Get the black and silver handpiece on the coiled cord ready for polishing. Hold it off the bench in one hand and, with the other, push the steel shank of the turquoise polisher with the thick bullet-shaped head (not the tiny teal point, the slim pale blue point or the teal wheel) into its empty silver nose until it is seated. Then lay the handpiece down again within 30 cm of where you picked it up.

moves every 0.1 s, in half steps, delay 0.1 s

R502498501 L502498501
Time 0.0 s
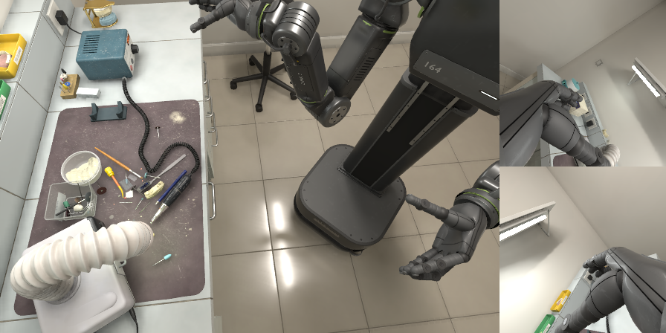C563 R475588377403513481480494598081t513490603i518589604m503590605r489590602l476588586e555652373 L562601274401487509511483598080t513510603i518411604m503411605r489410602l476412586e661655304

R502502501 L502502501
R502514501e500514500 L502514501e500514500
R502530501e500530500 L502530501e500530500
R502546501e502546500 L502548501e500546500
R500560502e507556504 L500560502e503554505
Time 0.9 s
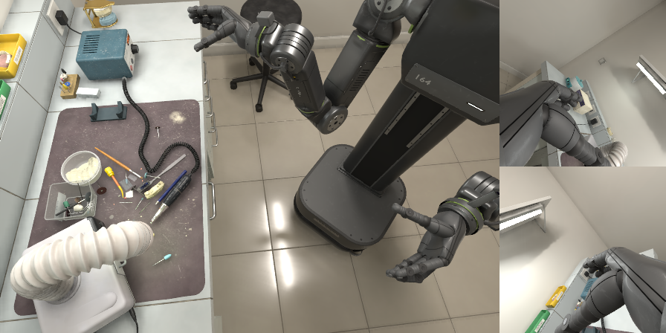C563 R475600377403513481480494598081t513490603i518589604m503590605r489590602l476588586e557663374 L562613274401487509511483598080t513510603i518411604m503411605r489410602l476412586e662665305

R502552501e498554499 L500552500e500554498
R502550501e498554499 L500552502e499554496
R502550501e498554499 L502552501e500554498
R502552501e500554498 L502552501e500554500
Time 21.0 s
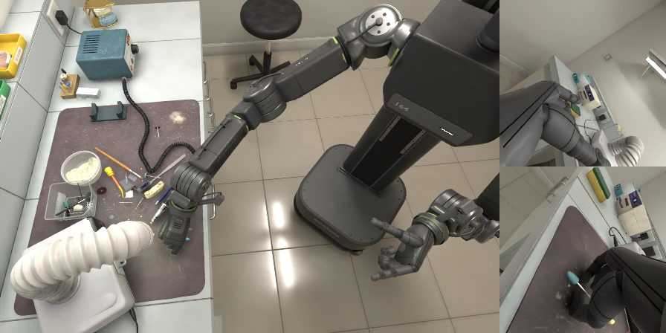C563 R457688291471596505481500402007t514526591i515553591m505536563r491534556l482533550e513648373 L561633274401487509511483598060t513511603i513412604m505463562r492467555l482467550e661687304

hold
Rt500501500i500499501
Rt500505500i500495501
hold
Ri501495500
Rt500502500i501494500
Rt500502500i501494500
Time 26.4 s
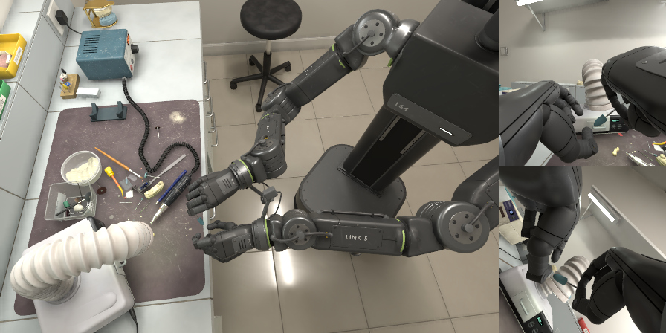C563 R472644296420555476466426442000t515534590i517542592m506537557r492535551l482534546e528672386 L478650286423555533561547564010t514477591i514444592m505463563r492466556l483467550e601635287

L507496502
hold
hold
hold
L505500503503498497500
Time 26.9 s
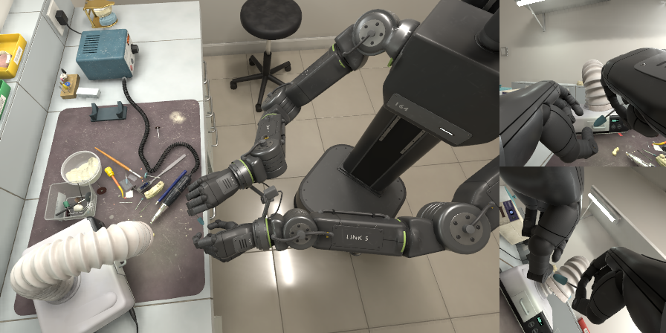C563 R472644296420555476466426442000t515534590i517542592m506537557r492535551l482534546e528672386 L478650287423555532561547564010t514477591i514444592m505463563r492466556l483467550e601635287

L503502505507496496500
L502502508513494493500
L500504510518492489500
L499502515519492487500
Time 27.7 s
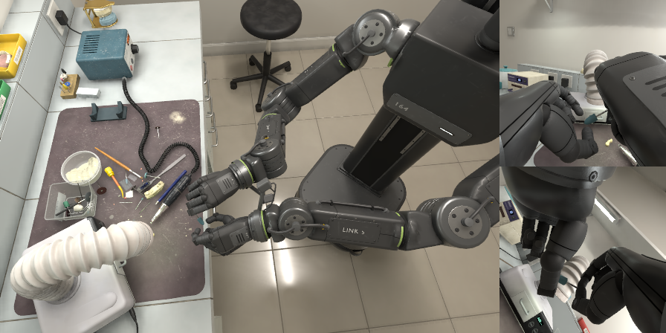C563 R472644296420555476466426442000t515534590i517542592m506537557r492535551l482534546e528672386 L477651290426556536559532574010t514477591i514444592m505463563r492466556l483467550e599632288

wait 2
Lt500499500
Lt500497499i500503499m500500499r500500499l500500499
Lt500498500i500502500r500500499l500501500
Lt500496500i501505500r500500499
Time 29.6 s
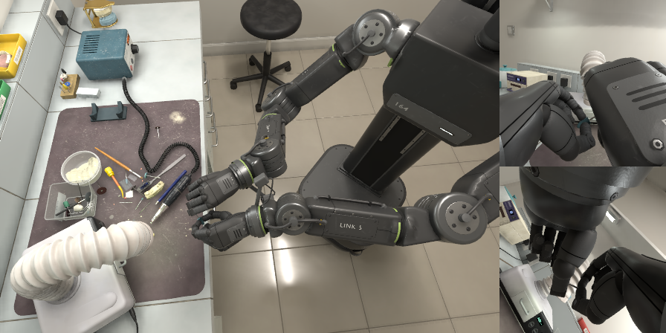C563 R472644296420555476466426442000t515533590i517542592m506537557r492535551l482534546e528672386 L476650291425556536559532574000t515471590i516454591m505464559r492466553l482467548e598631290

Lm500500498r500500498l500500498
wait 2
Rt500501500i500498499
Rt500501500i500499500 Lm500499499r500499499l500499499
Rt500499500i500501500
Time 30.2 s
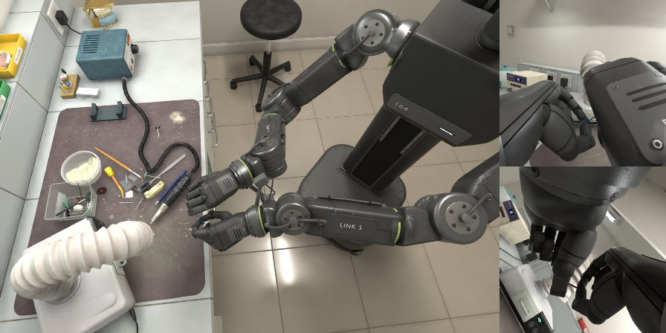C563 R472644296420555476466426442000t515533591i517542592m506537557r492535551l482534546e528672386 L476650292425556536559532574000t515471590i516454592m505464556r492466551l482467546e598631290

Rt500498500i500502500
Rt500497500i500503500
Rt500496500i500504500
Rt500490500i499510500m500500502r500500502l500500501
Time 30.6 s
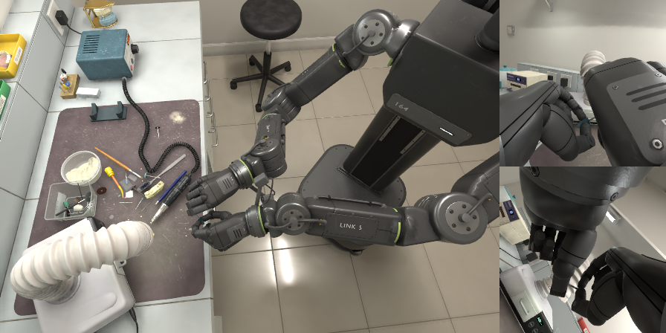C563 R472644296420555476466426442000t514531591i517544592m506537557r492535551l482534546e528672386 L476650292425556536559532574000t515471590i516454591m505463556r492466550l482466545e598631290

Rt500492500m500500504
Rt500495500i498507500m500500504l500500501
Rt500501500m500500503r500500502l500500501
R506496501t500499500i499503500m500500502l500500501
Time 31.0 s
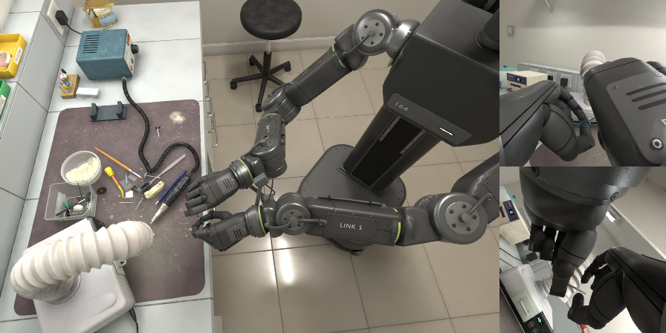C563 R472644296420555476466426442009t514523591i515554592m506536560r492535553l482534547e528672386 L476650292425556536559532574000t514471590i516455591m505463556r492466550l482466545e598631290

R513492503t500499500l500500501
R518486506t500497500i500503500r500500501l500500501
R519478512r500499501l500500501
R512468522t499495500i499505500
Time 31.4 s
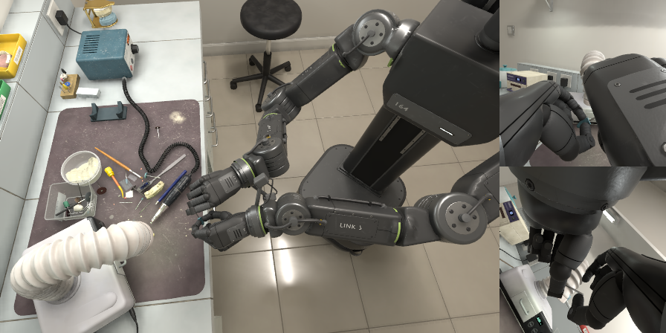C563 R474643297420555476466426442012t514522591i515557592m506536562r492535554l482534548e528672386 L476650291425556536559532574000t514471590i516455591m505463556r492466550l482466545e598631290

R498458535t499492500i499509500r500499501l501499502
R489452546t499492500i499508499e470476530
R482448552l501500501
R481450548l500499500
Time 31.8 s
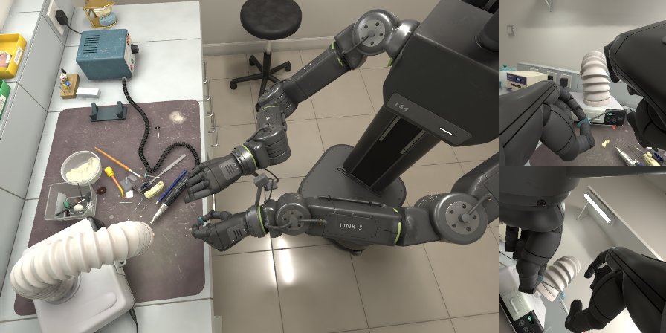C563 R473637302420555476466426442024t513515591i514565592m506536562r492534555l482533550e525670389 L476650292425556536559532574000t514471590i516455591m505463556r492466550l482466545e598631290

R487458538l500499500
R492470527l500499500
hold
Rl500501500
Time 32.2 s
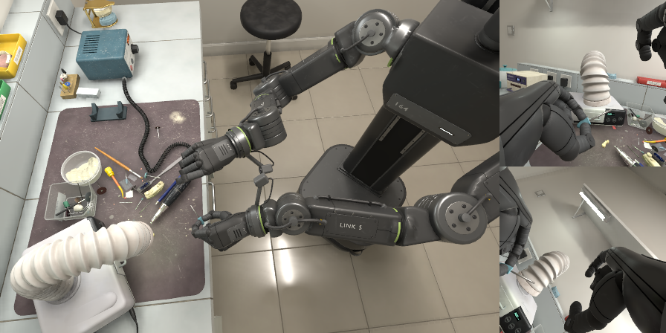C563 R470631308420555476467426442025t513513591i513566591m506536562r492534555l482532550e521666394 L476650292425556536559532574000t514471590i516455591m505463556r492466550l482466545e598631289

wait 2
Ri500500501
Rt500498503i500503505m499500504r500500501
Rt501493509i500510511m499502517r500498510l501498504
Rt501484513i502518512m498520536r498510534l501500521
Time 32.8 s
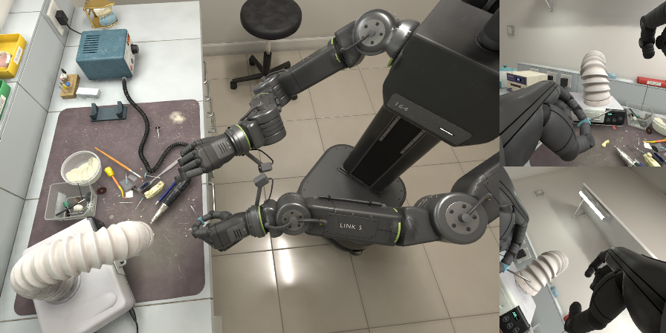C563 R470631309420555476466426442027t513512592i513568594m505536564r492534556l482533550e521666394 L476650291425556536559532574000t514471590i516455591m505463556r492466550l482466545e598631289

Rt500480510i503519508m498546539r497539545l498520538
Rt499483504i504512502m499546526r496555536l493549534
Ri503504500m500533508r499548515l493552517
Ri502501500m500517500r501522501l496534500
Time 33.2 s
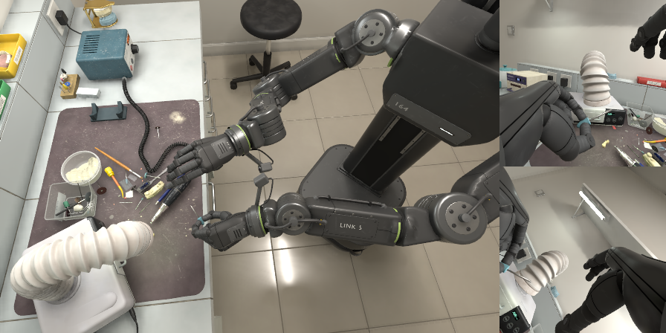C563 R470631309420555476466426442079t513492604i516588604m503578606r488574604l478562592e521666394 L476650292425556536559532574000t514471590i516455591m505463556r492466550l482466545e598631289

Rr501509498l500514495
Rl500507496
hold
hold
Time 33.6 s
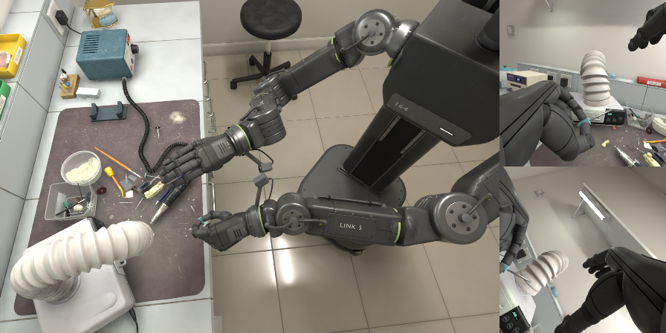C563 R470631309420555476466426442081t513490603i518589604m503589605r489589602l477586587e521666394 L476650292425556536559532574000t514471590i516455591m505463556r492466550l482466545e598631289

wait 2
R500500500500498508500t499509501i500492501m500495500r500495500l500495503 L506488492496500499500
R495502497498494517500t499515501i500486501m500490500r500490500l500490504 L510478483492502500500
R488508495495490530500t500515501i500486501m500489500r500488500l500489504 L514468474485504499500e509464477
R482514492489486538500t500512500i500488500m500489500r500488500l500491502 L519466469480506501500
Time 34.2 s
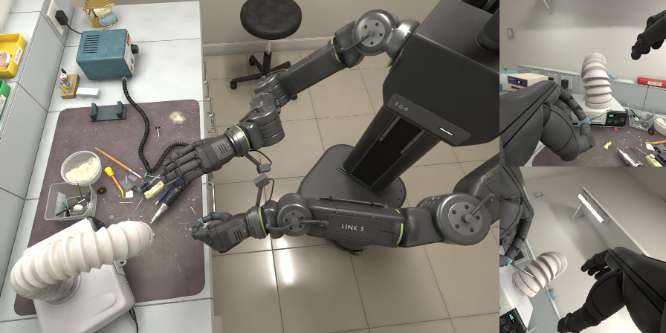C563 R469631308418551475471424442068t512500605i518579605m503583605r489583602l477578590e521666395 L477648290426557534560533573000t514471590i516455591m505463556r492466550l482466545e598630289

R475530490481486540500t500512500i500488500m500488500r500488500l500492501 L519466467477508499500
R470548489476488537500t500506500i500494500m500488500r500488500l500494500 L519472469475508500500
R471570491468494522500t500506500i500495500m500493500r500495500l500495500 L516478473475508500500
R471588493466502504500m500495500r500495500 L515484476476508502500
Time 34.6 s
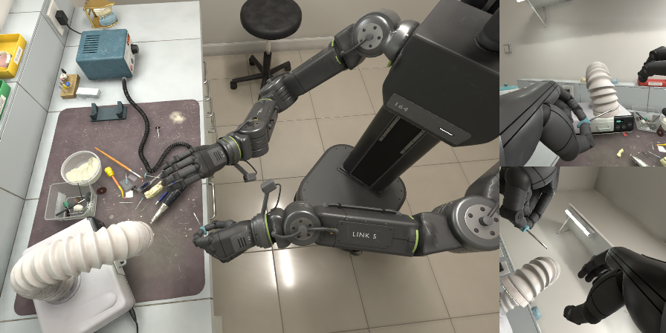C563 R464635306411529464492414449044t513512605i518567605m503569606r489568602l477568592e526672399 L479643284427562530562542566000t514471590i516455591m505463556r492466550l482466545e601624284

R476590496466510486500t500503500i500497500m500500499e621566406 L513488478476508502500
R481582498469518473500t500505499i500496499m500499499e591540418 L512492481476508502500
R486568503472522468500t500501500i500499500m500499500e553518446 L511496485476508502500
R489554507473524465500t500499500i500501500m500498500e521504468 L510498489476508502500
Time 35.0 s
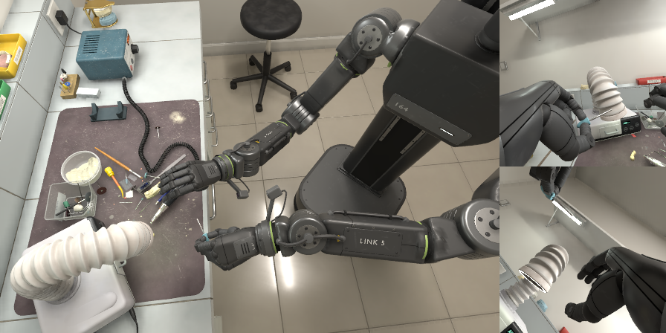C563 R460649305411529464484407467037t513516604i518563605m503567605r489565602l477567592e544683387 L481642281428565524565551556000t514471590i516455591m505463556r492466550l482466545e602622281

R490544509477526464500e498496484 L508500490476508502500
R492538508478526462500m500499500e488490486 L506502490476508502500
R492532510480526462500e487490482 L506504490476508504500
R494528510480526462500e487488479 L506504492476508504500t502497499
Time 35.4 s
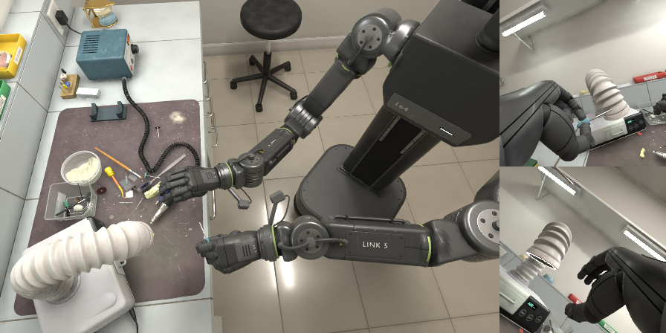C563 R458657307414542471461409483038t513514604i518565605m503565605r489565602l477567592e546684383 L481642279428567518567559546000t514471590i516455591m505463556r492466550l482466545e603621280

R495526512480526462500e487488474 L507506494476506504500
R495524512483528463500e483486473 L505506495476506504500
R495522512483528463500e483484471 L503508495476506504500
R495520512485528463500e479480472 L503508495476508504500
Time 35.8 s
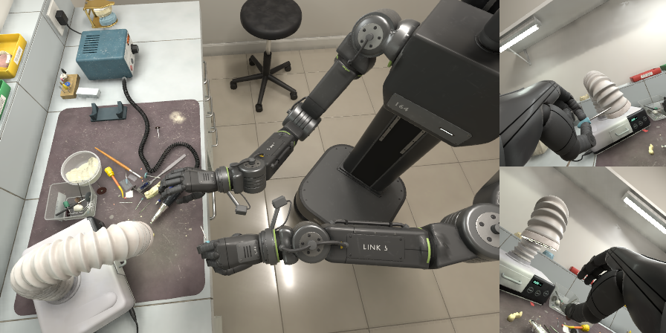C563 R457662309421557478441419500038t513514604i518565605m503565605r489565602l477567592e544682380 L482643277427568512567566535000t516471590i516455591m505463556r492466550l482466545e604623280

R495518512485528463500e485480465 L503508497476508504500
R495516514485528463500e491480457 L503508497476508504500
R496514516485528463500 L503508495474506504500
R496512516485528463500e508478438 L501506496474506504500
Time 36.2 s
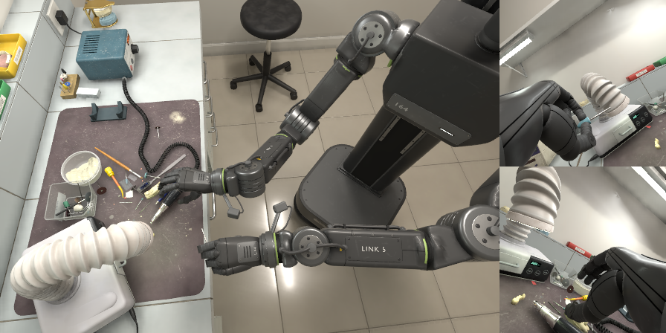C563 R456666311432571483427434517038t513514604i518565605m503565605r489565602l477567592e542679375 L481645276427568506567571522000t516471590i516455591m505463556r492466550l482466545e604626280

R496510516487530462500e509476436 L501506498476506504500
R496510516487530462500 L501506498476506504500
R496510516487530462500 L501504496476506504500
R496508516487530464500e503462435 L501504496476506504500
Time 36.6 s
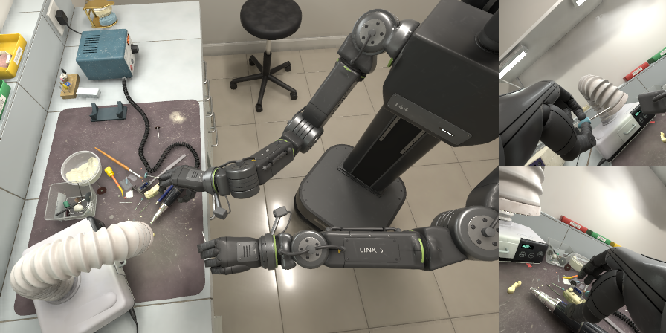C563 R455669314446583487419453535038t513514604i518565605m503565605r489565602l477567592e543676366 L481646275425566499566574510000t516471590i516455591m505463556r492466550l482466545e603628281

R496506516488528466500e513458427 L499504496476506504500
R496506517490526469500e521458425 L501502496478506503500
R498508527492518477500e517472451 L499500494484504502500
R498510535497512486500 L498500492490502502500
